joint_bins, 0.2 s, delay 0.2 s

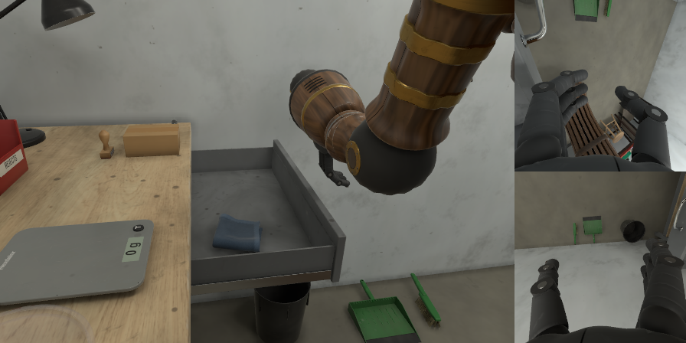R joints 53 0 62 0 -114 -90, 699 -237 454, 0 0 -100, 0 100 0, 126, tips 0 -75 145, 23 74 147, 0 74 147, -23 74 147. L joints 20 -6 78 27 -97 91, 558 66 259, -2 -54 -84, -6 -84 54, 41, tips 0 32 145, 23 -27 147, 0 -27 147, -23 -27 146. Torso joints 916. Camera -113 424 585, 89 -17 -42, -18 -98 2

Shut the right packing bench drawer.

128 128 128 128 128 128 255 128 128 128 128 128 128 128 128 128 128 128 128 129 129 109 130 144 120 81 128 128 128 128 126 128 128 127 128 128 126 128 128
